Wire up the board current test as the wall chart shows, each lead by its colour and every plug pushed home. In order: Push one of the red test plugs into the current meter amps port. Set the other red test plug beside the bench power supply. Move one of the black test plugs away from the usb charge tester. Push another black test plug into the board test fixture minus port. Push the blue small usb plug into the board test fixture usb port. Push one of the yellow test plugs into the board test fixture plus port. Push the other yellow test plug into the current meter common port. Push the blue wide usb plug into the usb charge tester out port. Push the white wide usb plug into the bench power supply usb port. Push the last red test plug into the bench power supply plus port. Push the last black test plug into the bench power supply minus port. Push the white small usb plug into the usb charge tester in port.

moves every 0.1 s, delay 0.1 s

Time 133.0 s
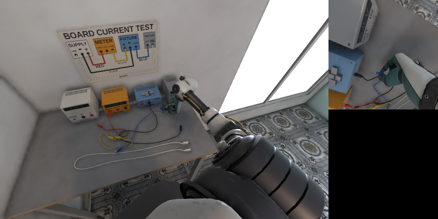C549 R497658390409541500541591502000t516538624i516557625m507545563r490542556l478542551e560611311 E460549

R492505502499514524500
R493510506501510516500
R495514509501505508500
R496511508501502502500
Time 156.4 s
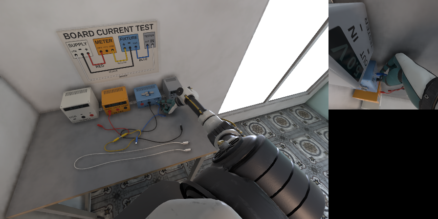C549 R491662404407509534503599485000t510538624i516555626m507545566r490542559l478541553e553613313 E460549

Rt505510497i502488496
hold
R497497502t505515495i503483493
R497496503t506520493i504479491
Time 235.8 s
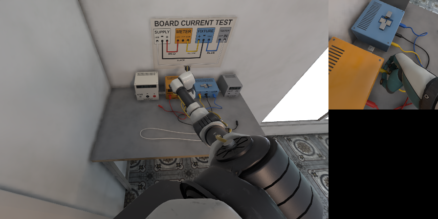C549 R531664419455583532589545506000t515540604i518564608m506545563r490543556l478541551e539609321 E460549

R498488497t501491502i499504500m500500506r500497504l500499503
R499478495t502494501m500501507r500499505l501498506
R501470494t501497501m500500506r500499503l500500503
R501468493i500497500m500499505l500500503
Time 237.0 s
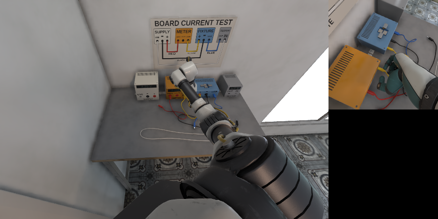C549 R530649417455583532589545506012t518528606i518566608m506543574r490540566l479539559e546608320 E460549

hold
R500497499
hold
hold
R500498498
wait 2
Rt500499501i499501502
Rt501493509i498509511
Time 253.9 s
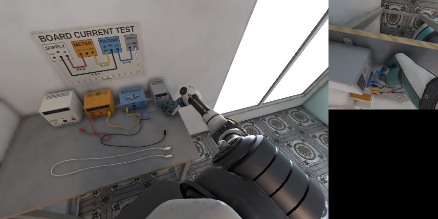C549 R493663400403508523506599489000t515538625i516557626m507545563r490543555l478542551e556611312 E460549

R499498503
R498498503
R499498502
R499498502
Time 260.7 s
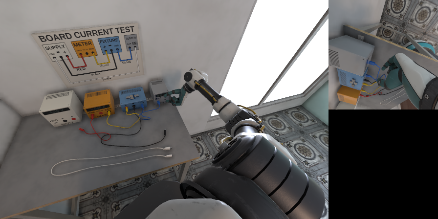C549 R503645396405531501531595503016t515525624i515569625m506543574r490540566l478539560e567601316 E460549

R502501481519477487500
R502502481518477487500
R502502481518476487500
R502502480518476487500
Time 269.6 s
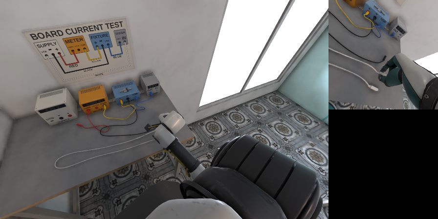C549 R498660355500600500476500597000t515537624i517555626m506544566r490540558l479540553e549632268 E460549

B503507512
Rm500501498r499501499 B506514525
B509521539
B512527550
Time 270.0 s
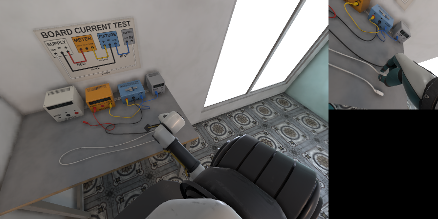C549 R497660354500600500476500597000t515537624i517555626m506544563r490541557l478541551e549633267 E460549

Rt503514495r500502499l500501500 B514533560
B515538568
B516540574
B517542577
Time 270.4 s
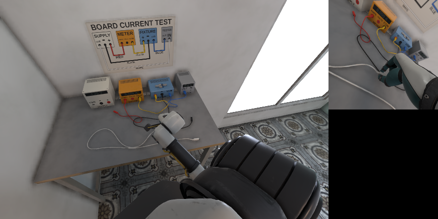C549 R498660354500600500476500597000t516537624i517555626m506545563r490543556l478542551e551633266 E460549

B517543578
B516542575
B515539571
B514534563
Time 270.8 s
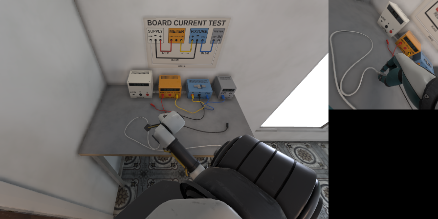C549 R498660354500600500476500597000t516537624i517555626m506545563r490543556l478542551e552633266 E460549

B512528553
B510523543
B507516530
B504509516
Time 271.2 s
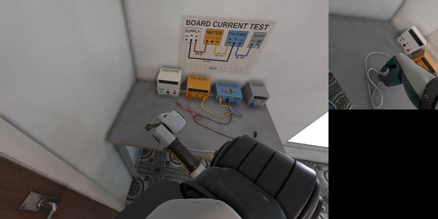C549 R499660355500600500476500597000t516537624i517555626m506545563r490543556l478542551e552632268 E460549

hold
hold
hold
hold
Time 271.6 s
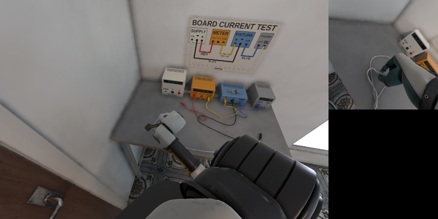C549 R498660355500600500476500597000t516537624i517555626m506545563r490543556l478542551e549632268 E460549

hold
hold
hold
hold
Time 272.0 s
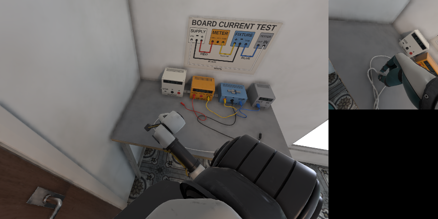C549 R498660354500600500476500597000t516537624i517555626m506545563r490543556l478542551e549633268 E460549

hold
R498499509500491500500
R496498520500482500500
R496498530500474500500
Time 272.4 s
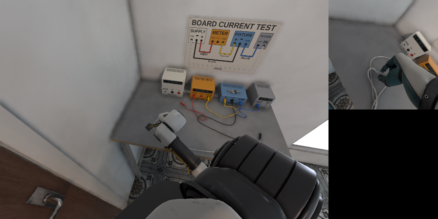C549 R498660357500600500468500595000t516537624i517555626m506545563r490543556l478542551e551632270 E460549

R495498533500471500500t504514495
R494498535500468500500
R494497536500468500500
R495497536500468501500
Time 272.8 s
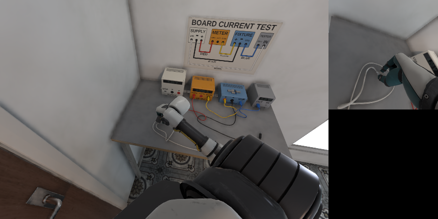C549 R496660370501600499432501574000t517537624i517555626m506545563r490543556l478542551e560624288 E460549

R495497536500468501500
R495497536501468501500
R494497535501469501500
R495498533500471500500
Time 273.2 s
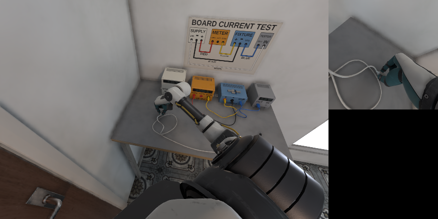C549 R495660385501600500407501537000t517537624i517555626m506545563r490543556l478542551e556617306 E460549

R495498530500472500500
R496505519501480501500
R498513507501490500500
R500513499
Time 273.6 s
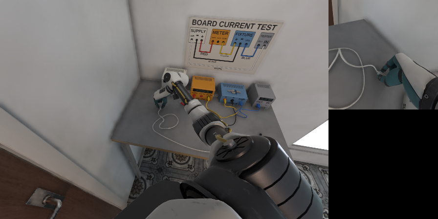C549 R493662396500600500400500505000t517537624i517555626m506545563r490543556l478542551e540609320 E460549

R501504498
hold
Rt501515495
hold
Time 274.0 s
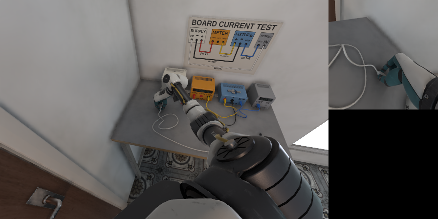C549 R493665396500600500400500504000t517537624i517555626m506545563r490543556l478542551e537609321 E460549

hold
hold
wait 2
R501497498
hold
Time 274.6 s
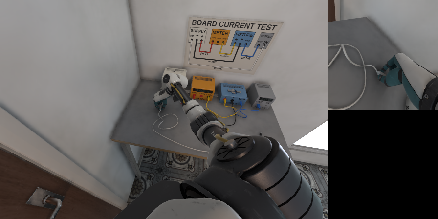C549 R493665396500600500400500504000t517537624i517555626m506545563r490543556l478542551e537609321 E460549

hold
hold
R500502498
R500505498
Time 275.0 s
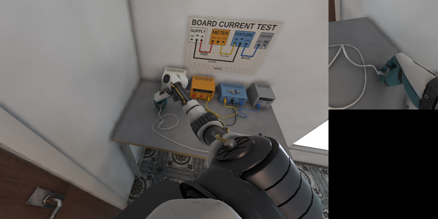C549 R493664396501600500400501504000t517537624i517555626m506545563r490543556l478542551e537609321 E460549

R500506498
R500503499
R500501499
hold
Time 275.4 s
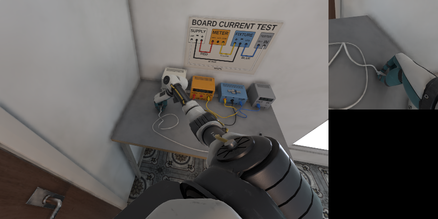C549 R494667396500600500400500504000t517537624i517555626m506545563r490543556l478542551e537609321 E460549

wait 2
Rt501507498i501492497
Rt500499500i500499500
Rt500498500i500502500
Rt500496500i500504500
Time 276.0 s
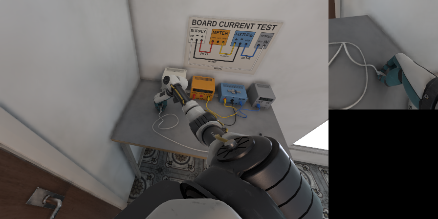C549 R494667396501600500400501504000t517536624i517556626m506545563r490543556l478542551e536609321 E460549

Rt500492500i499510499m500500502r500499502l500499501
Rt499492500i498509499m500497504r500497503l501498505
Rt499496500i499505499m500500505r500499505l500499503
Rt499500500i499501500m500500504r500499503l501498505
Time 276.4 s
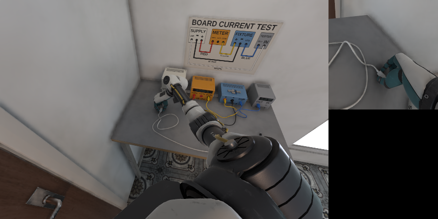C549 R494667396501600500400501504011t516529625i516564626m506544564r490542558l478541552e536609321 E460549

R500490498500501500500m500501507r500500502l500499504
R500476498500502500500i499499500r500499505l501499504
R500471497499508501500m500500505
R500480495496519501500r500500504
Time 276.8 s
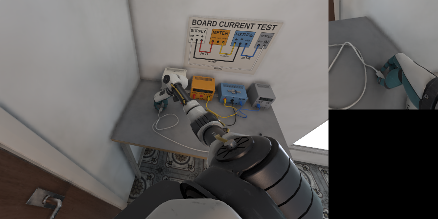C549 R494663396501600500400501505011t516529625i515566626m506544572r490541562l478539558e538609321 E460549

R500491494495527501500l500500501
R500496494494530502500r500500501
R500497495495530503500
R501498494495530503500
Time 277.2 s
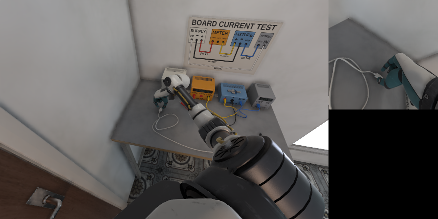C549 R493658394498600494407500537011t516529625i515565625m506544574r490540566l478539560e546613316 E460549

R500498493495530503500
R500498494496531504500
R500498494496531505500
R501499493497531505500
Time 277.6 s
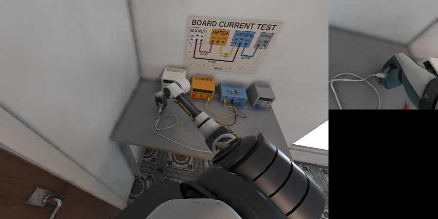C549 R493658392489599490431500573011t516529625i515565625m506544574r490540566l478539560e551617308 E460549

R501499493497531505500
R500499493498531505500
R500498493498531505500
R500498492499530506500
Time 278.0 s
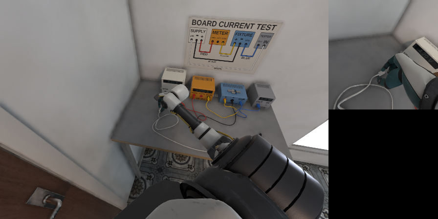C549 R494658390478597493469500595011t516529625i515565625m506544574r490540566l478539560e552622301 E460549

R500499492500531506500
R500499492500531506500
R499499492500530506500
R499499492501530505500
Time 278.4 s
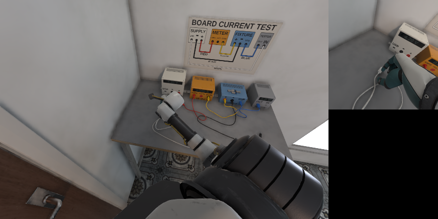C549 R494658388469595504512500599011t516529625i515565625m506544574r490540566l478539560e547627292 E460549

R499499492502531505500
R499499492503531505500
R499499492503531504500
R498499493504531504500
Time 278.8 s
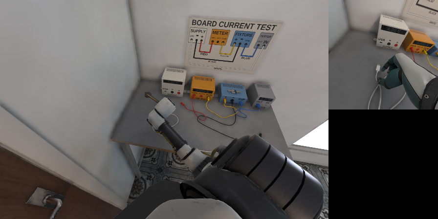C549 R494658385467592521553500585011t516529625i515565625m506544574r490540566l478539560e536631285 E460549

R497498493504531504500
R498499492504530503500
R498499492505530503500
R497499492505530502500
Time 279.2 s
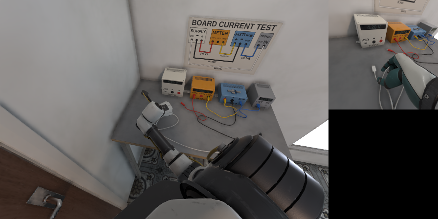C549 R494657383475589539584500554011t516529625i515565625m506544574r490540566l478539560e523633282 E460549

R497498493505530502500
R497498494506529501500
R497499495505524501500
R498499495504518500500
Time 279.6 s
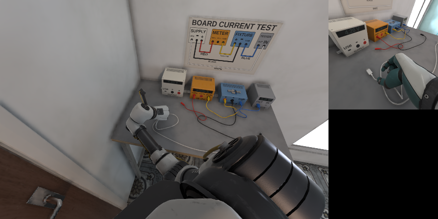C549 R493657381492584553599500515011t516529625i515565625m506544574r490540566l478539560e511630283 E460549

R499498497502512500500
hold
hold
R500499498
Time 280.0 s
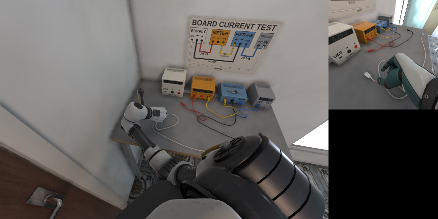C549 R493657380502582557600500496011t516529625i515565625m506544574r490540566l478539560e506628286 E460549

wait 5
R500499499
hold
hold
hold
Rt499499500i500502500
Rt499491502i499512502
Rt499476502i499525502
Rt500466499i500531499
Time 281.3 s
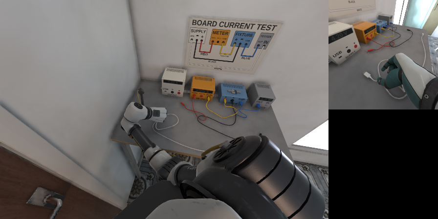C549 R493657380502583556600500496015t515527625i515568626m506544574r490540566l478539560e506628286 E460549

Rt501468496i501528496
Rt501480496
hold
hold
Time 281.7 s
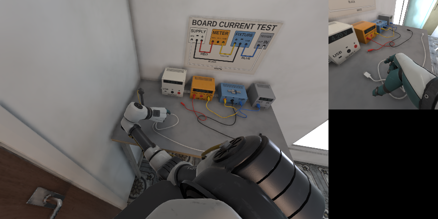C549 R493657380502583556600500496068t515490623i515604624m506544574r490540566l478539560e506628286 E460549

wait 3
Rt500514502i500486502
Rt500517500i500483499
Rt500516497i500485496
Rt499512490i500488485
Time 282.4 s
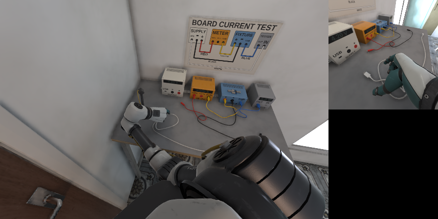C549 R493657380502583556600500496055t515499624i515593625m506544574r490540566l478539560e506628286 E460549

Rt500512484i501489484
Rt501510486i501490488
Rt501512492i501490496
Rt501510497i501494499
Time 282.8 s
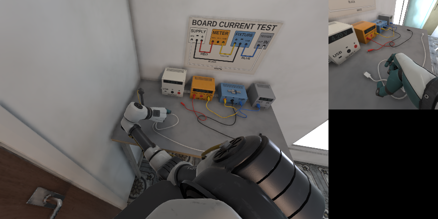C549 R493657380502583556600500496031t516515609i516577608m506544574r490540566l478539560e506628286 E460549

Rt501505499i501495500
Ri500496500
Ri500497500
Rt499500500
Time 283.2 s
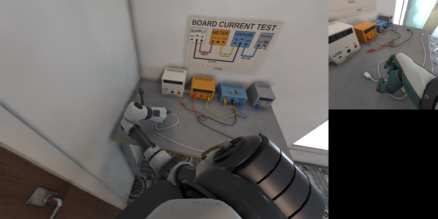C549 R493657380502583556600500496019t517523606i517570608m506544574r490540566l478539560e506628286 E460549

Rt499500500i500499500
Rt500503499i501496499m500500499r500500499l501500499
Rt500501500i500499500m500500501r499500500l501500500
Ri500501500r500500501
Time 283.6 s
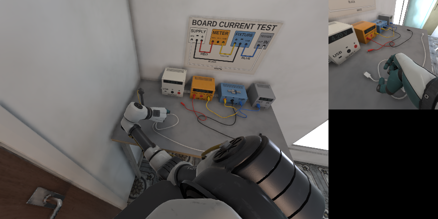C549 R493657380502583556600500496016t517524606i518566607m506544574r490540566l479539559e506628286 E460549

Rt500501501m500500501r500500501
hold
hold
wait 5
R499500502499500500500
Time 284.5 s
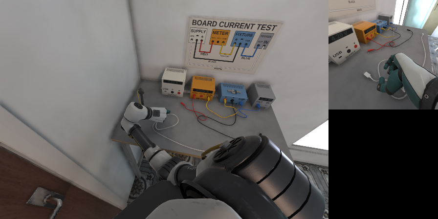C549 R493657380502583556600500496015t517526607i517568608m506544575r490540566l479539560e506628286 E460549

R499507511494498500500
R500513521489496500500
R500517529486495500500
R499518530486495500500
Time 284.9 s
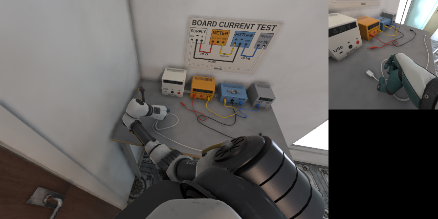C549 R493662386500588548600500500015t517526607i517568608m506544575r490540566l479539560e506626292 E460549

R500515524488496500500
R500511514492498500500
R500509506496499500500
R500508503498499500500
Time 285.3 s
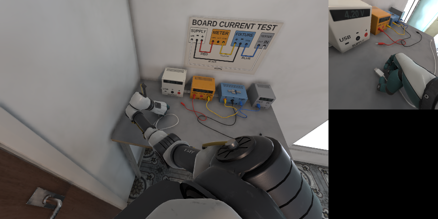C549 R493669394499594533600500504015t517526607i517568608m506544575r490540566l479539560e503619303 E460549

R500509501
R500508500
hold
hold
